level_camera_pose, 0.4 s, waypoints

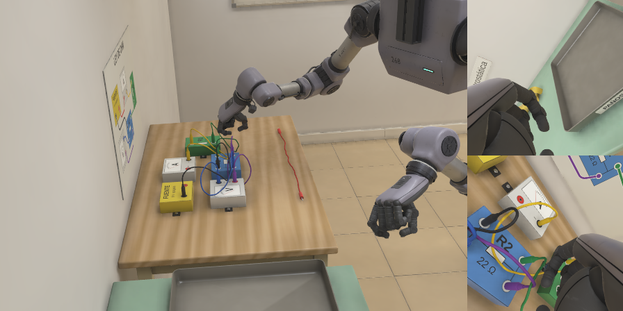R -40 792 1883, 20 91 37, -98 18 8, 11, tips 16 28 108, 22 64 110, 5 44 74, -11 40 66, -27 38 59. L 303 710 1058, 1 90 -43, 96 11 25, 10, tips 15 -29 108, 22 -64 110, 5 -43 74, -11 -40 66, -27 -38 59. Base. Camera 918, -2 42 91, 100 6 0
R490698721520591537402518508011t500500500i500500500m500500500r500500500l500500500 L576677515501590457596511525010t500500500i500500500m500500500r500500500l500500500 B500500500

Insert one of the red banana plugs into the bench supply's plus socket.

R498707741487585551401490491011 L576677515501590456596512525011t500501500i500500499m500501500
